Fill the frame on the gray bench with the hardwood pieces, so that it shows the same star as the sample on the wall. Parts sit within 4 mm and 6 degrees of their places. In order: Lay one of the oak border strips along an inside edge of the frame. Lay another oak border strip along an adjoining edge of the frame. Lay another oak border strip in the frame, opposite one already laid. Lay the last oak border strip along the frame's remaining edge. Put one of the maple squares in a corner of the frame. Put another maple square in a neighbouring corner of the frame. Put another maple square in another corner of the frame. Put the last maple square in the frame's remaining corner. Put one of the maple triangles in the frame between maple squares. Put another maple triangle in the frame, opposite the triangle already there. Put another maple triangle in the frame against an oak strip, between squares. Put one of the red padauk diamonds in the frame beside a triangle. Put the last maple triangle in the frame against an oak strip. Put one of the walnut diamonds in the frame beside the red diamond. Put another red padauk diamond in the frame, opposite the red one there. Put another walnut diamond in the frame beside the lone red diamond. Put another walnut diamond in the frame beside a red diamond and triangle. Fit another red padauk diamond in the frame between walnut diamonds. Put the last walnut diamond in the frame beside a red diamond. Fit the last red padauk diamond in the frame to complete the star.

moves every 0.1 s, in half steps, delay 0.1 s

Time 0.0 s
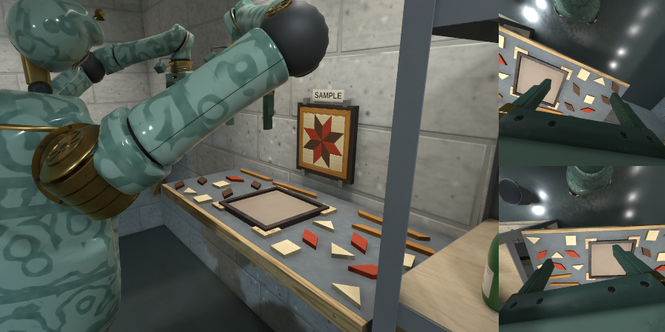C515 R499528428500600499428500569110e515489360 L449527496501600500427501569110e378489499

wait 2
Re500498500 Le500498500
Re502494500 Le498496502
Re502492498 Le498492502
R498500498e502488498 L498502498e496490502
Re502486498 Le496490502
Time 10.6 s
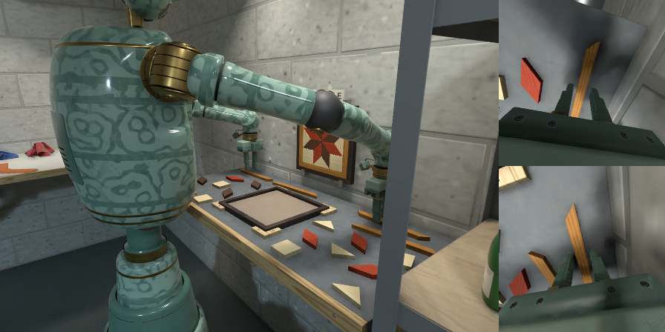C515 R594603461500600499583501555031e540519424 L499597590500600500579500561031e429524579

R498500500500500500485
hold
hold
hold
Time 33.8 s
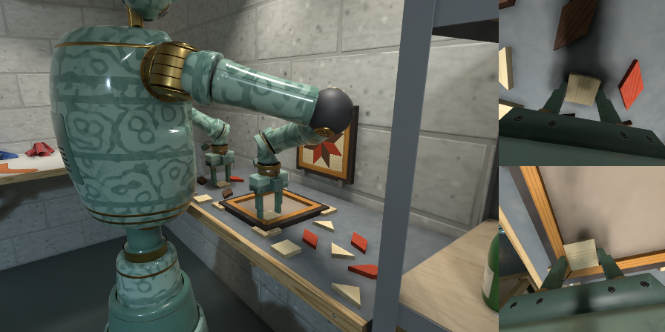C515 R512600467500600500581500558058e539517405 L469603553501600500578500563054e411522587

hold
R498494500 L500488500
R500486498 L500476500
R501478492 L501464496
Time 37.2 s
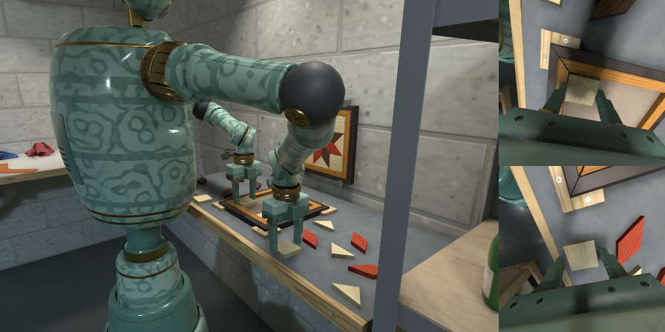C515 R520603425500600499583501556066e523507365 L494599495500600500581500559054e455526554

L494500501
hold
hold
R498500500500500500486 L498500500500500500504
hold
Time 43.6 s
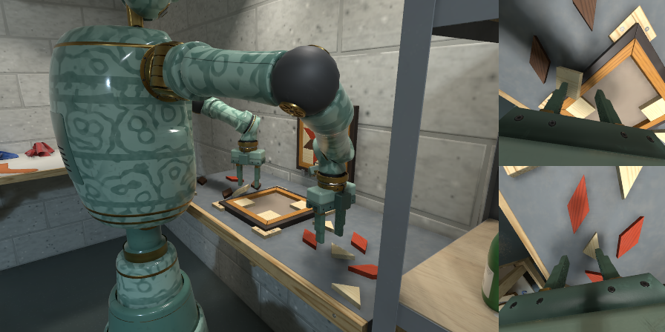C515 R546594415500600500586500552050e518502359 L500592514499600500591500458052e450521563

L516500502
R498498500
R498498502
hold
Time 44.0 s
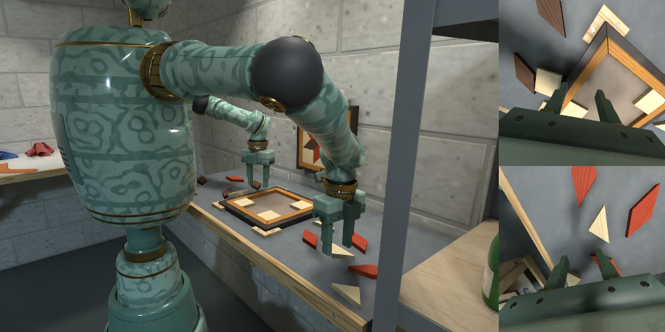C515 R547594406500600500586500551050e513500355 L506592514500600500584500446052e452522560

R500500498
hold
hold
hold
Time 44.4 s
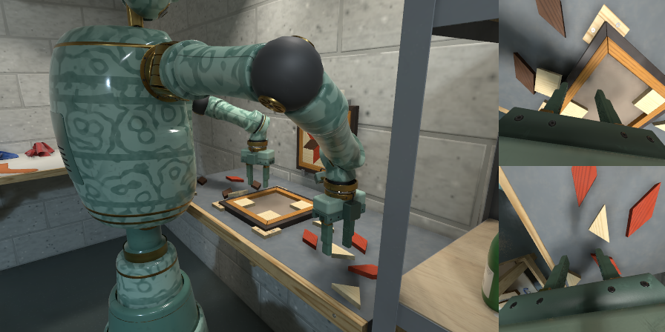C515 R547594405500600499586501551050e513500355 L506592514500600500584500446052e452522560

L500498500
L500498500500500500514
R499498496 L498500500500494500500
R501498490 L494502501498482498500
R501500478 L484504504494462497500
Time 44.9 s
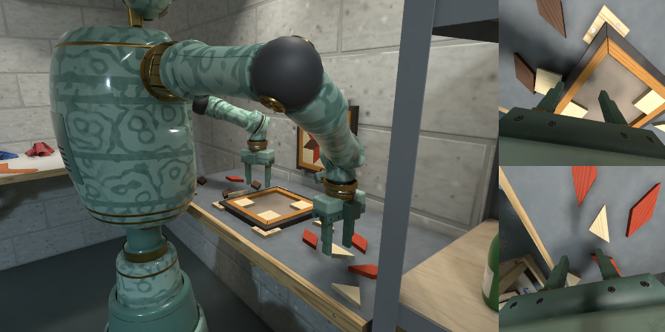C515 R547594405500600499586501551050e513500355 L506592514500600500585500448066e452522560

R501500464500502500500 L475506509491440495500
R502500451 L467504512487426496500
R503498443500502500500 L463502513484422498500
R505502441500502500500 L462502515482420498500
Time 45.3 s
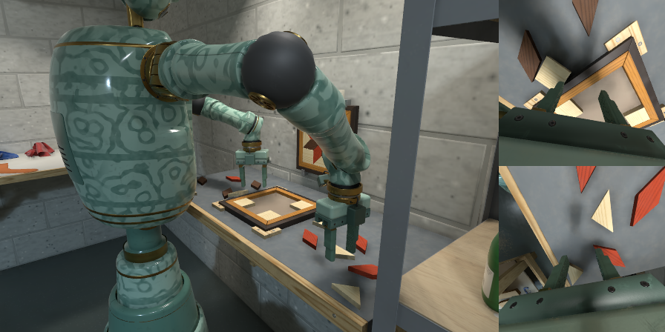C515 R547594398500600499587501550050e509499352 L501593516504600494599495484066e447523566

R507506441500502500500 L462502515480420501500
R503512447 L462502515478420503500
R502516455500502500500 L461502513476422505500
R502516467 L465506512479426507500
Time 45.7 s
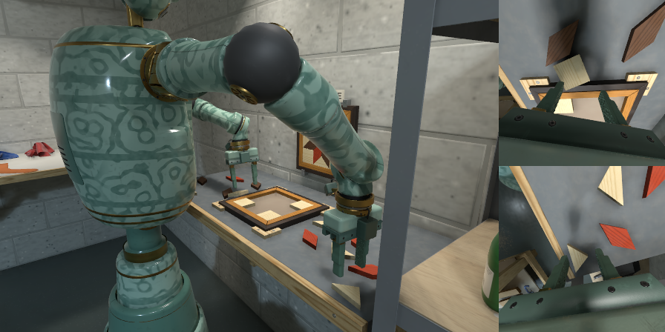C515 R548595387499600500587501549050e504497349 L494593519511598485591496541066e436524575

R502512484 L469508510479430509500
R501508494 L479508507485448506500
L489506505491470505500
L496504502496488502500
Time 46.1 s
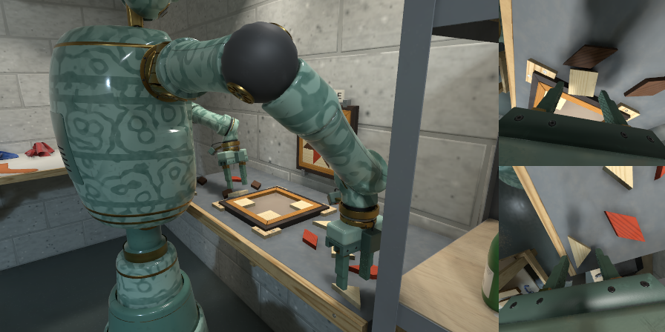C515 R549598382499600500588501548050e504497349 L487595521516596477562508578066e425527580

hold
hold
hold
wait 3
L500504498500500498500
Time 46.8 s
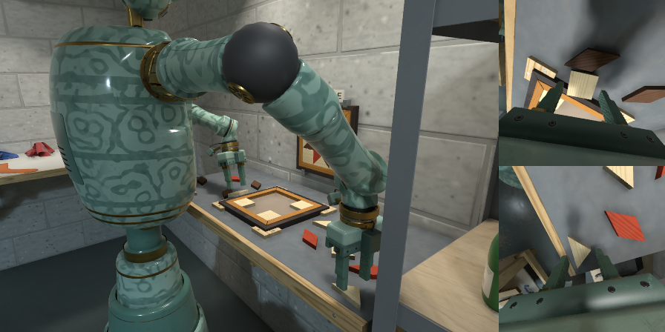C515 R549598382499600500588501548050e504497349 L487595521516596476557510581066e424527580

L500510498499498496500
L499516496
L501516496
L503514496
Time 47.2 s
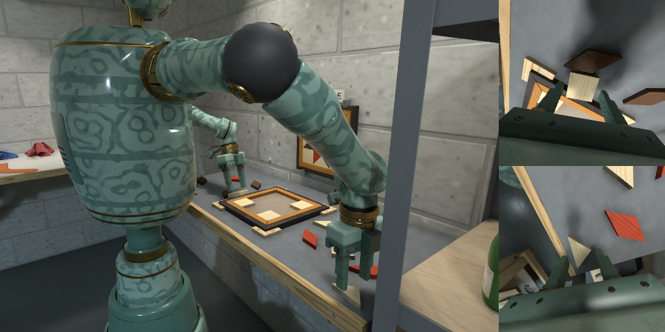C515 R549598382499600500588501548050e504497349 L487598521518595476557510582066e424529580

L502510498
L502508498
hold
hold
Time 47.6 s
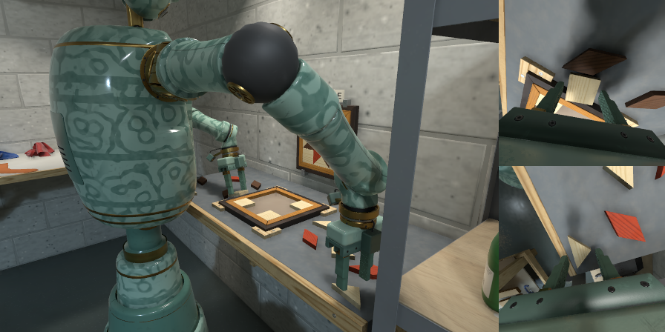C515 R549598382499600500588501548050e504497349 L488600520518595476557510582066e424530578

hold
L500500500500500500486
hold
hold
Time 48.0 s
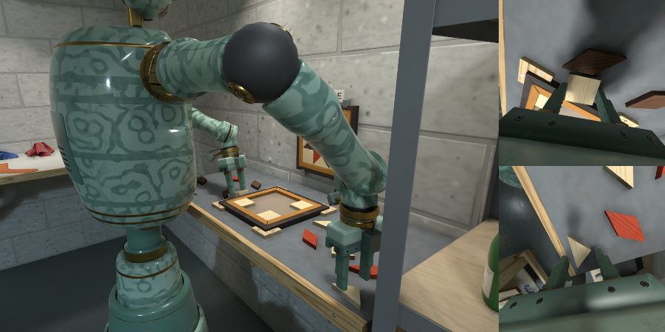C515 R549598382499600500588501548050e504497349 L488600520518596476557510582054e424531578

hold
L498496500
L498488500
L502476500500502500500
L506468499
L520466495504506501500
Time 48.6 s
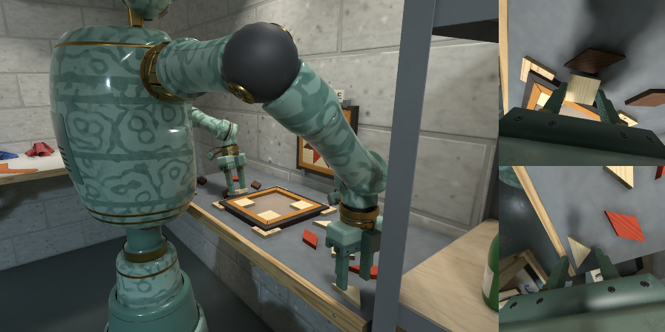C515 R549598382499600500588501548050e504497349 L488598520518596476557510581054e425529579

L541472493510514503500
L563482488517520506500
L579492486521522509500
L587498485521524509500
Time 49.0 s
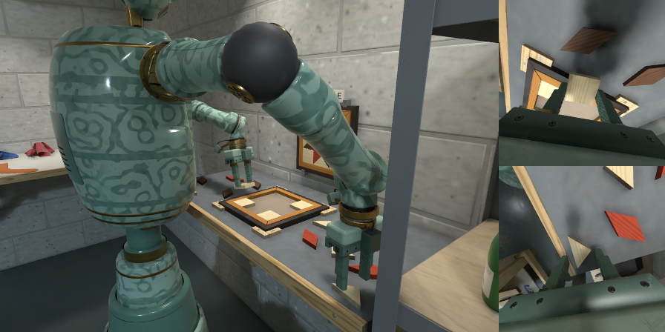C515 R549598382500600500588501548050e504497349 L496592519514597481564506577054e435525575

L589502485521524509500
L581508488519522510500
L571512489517522510500
L551514491513518506500
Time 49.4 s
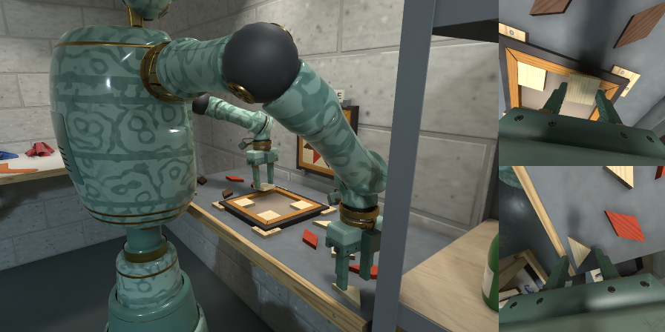C515 R549598382499600500588501548050e504497349 L513593516504600494576501565054e453522559

L530512494506510503500
L512508498502504500500
hold
hold
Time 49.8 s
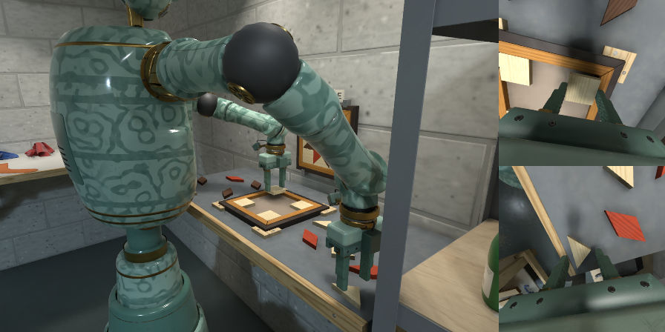C515 R549598382499600500588501548050e504497349 L521595514499600500581501558054e460523548

hold
hold
hold
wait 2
R498504500 L500502500502500500500
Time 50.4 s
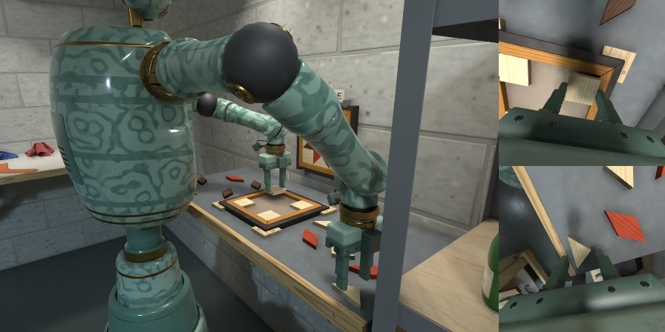C515 R549598382499600500588501548050e504497349 L521596514500600500581500558054e460523548

R498512500 L500508500502500498500
R498516500 L498512500
R500516500 L498514500
R500514502 L498512500
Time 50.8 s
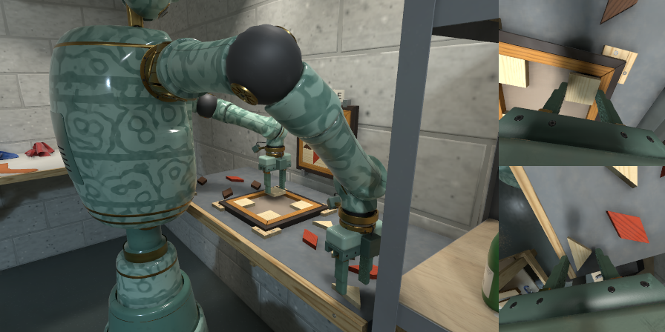C515 R548601382499600500588501548050e505497350 L521597514501600500581499558054e460524548

R500512500 L500510502
R500506500 L501506506
R498504500 L501502506
L501500504
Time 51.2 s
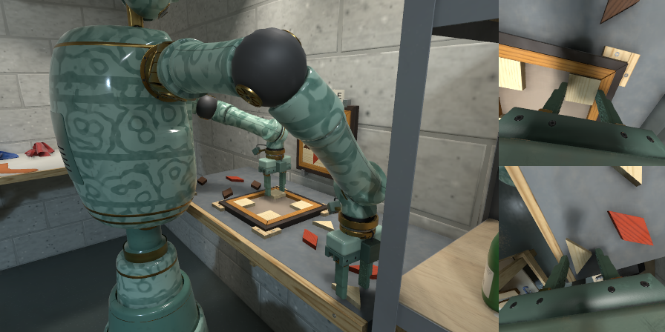C515 R549603382499600500588501548050e507498351 L521599515501600500581499558054e459525547

R500500500500500500486 L500500502500500500504
hold
hold
R498498500500500500497
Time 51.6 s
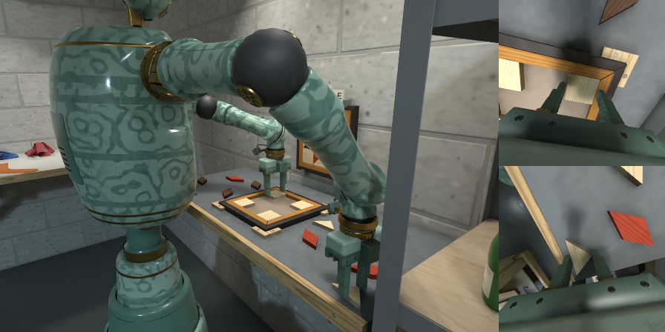C515 R549603382499600500588501548038e507498351 L521600515501600500581499558058e459525547

L498498500
R498488500 L498492500
R500476500 L496486501
R499464504500496500500 L486478502
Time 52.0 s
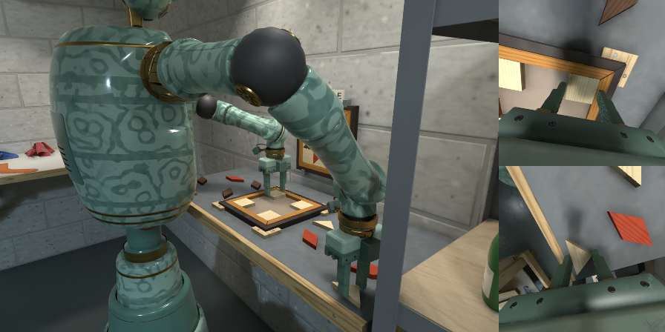C515 R548602382499600500588501548037e507498350 L521599515501600500581499558058e459525548

R496456515500490500500 L470474506500500500492
R489460542500474500500 L445476513
R481470571500458500500 L424482518
R476484598500448500500 L408490520498500502500
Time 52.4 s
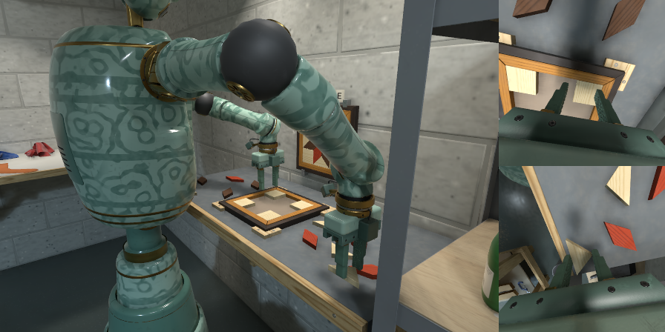C515 R547594388500600500581500559037e504496349 L513594517501600501581498558050e456522555

R474492612500444500500 L402496519
R473498618500442500500 L400500519499500504500
R471500619500442502500 L400500519
R471500619500442502500 L400500521
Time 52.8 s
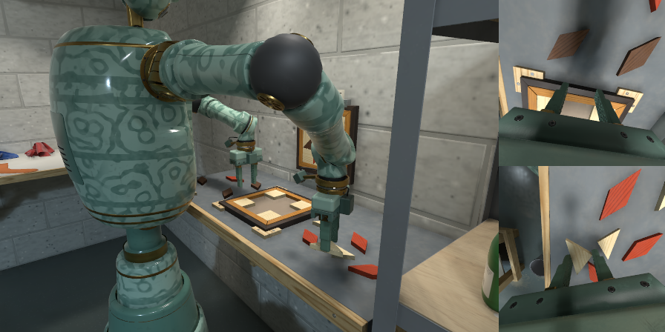C515 R542593411500600500551500586037e512499355 L494593521501600500581500558050e445520569

R471500619500444500500e567526570 L400500521
R471500619500444500500 L400502519499500504500
R473498618502442500500 L400502519
R471498617502442500500 L400500519
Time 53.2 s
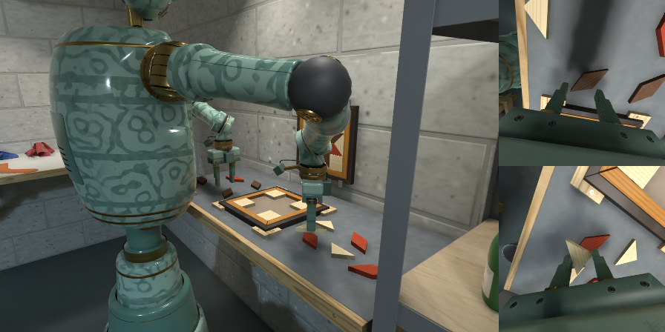C515 R536593436499600499512501599037e526505369 L473593525500600499581501558050e432520579

R473498616502444500500 L400500519
R473502618500444500500 L398504519498500502500
R473506616500444500500 L402510519
R473510602500446500500 L413516517
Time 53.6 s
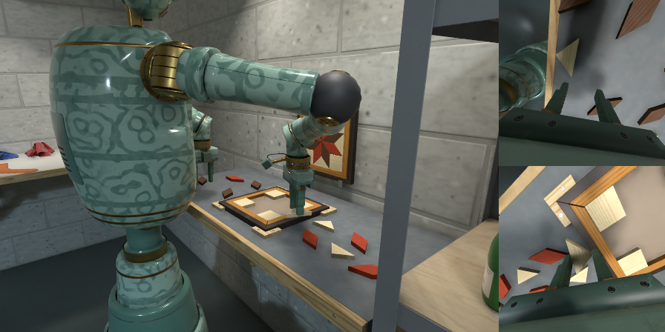C515 R531593460499600499471501596037e537510391 L452594529499600499581502558050e416519586

R478514583502450500500 L429518513
R486514552502466500500 L454516506500500502500
R495510525502482500500 L476512503
R499504506
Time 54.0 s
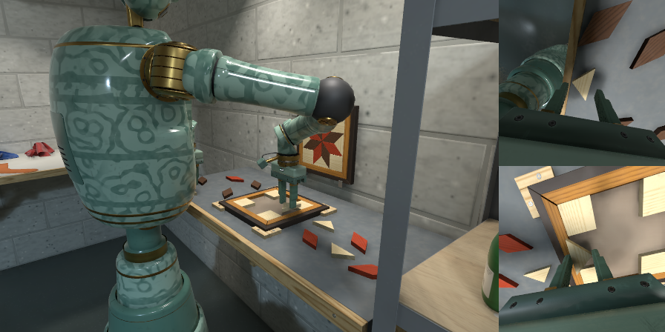C515 R527596475500600499444500583037e541513410 L440597532498600498581502558050e402521589

hold
hold
R500500500500500500500
hold
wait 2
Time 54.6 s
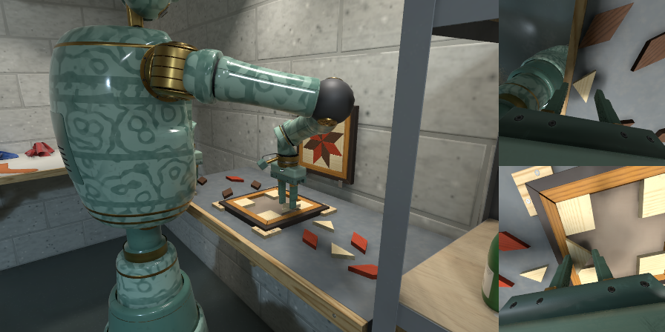C515 R527597476499600500442500582037e541513411 L440598532498600498581503558050e401521589

R498502500 L498506498
R498506500 L498512498500500502500
R498506500 L500510500
R500506500 L500504500
R500506500 L500508500
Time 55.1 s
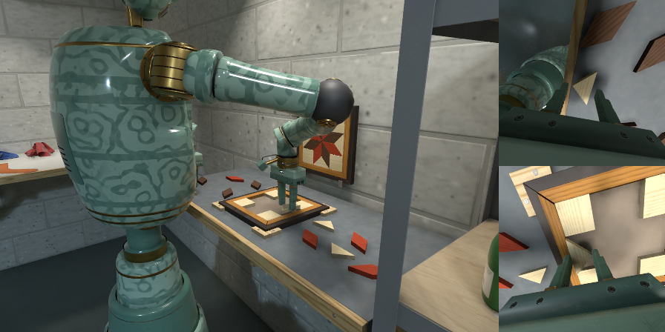C515 R527598476499600500442500582037e541513411 L439599532497600499581503558050e402522588

R500508500498498500500 L498514500
R500510498 L500514500
R500510498500500500500 L500510500
R501506496 L500508498
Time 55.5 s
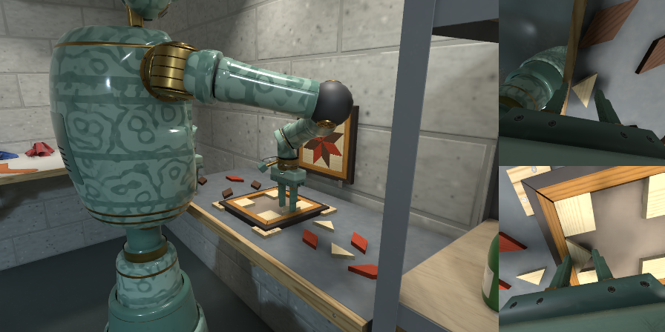C515 R527599476499600499441501581037e541514412 L439602532497600499581503558050e402523588

R503502496
hold
R500500498500500500504 L500500500500500500486
hold
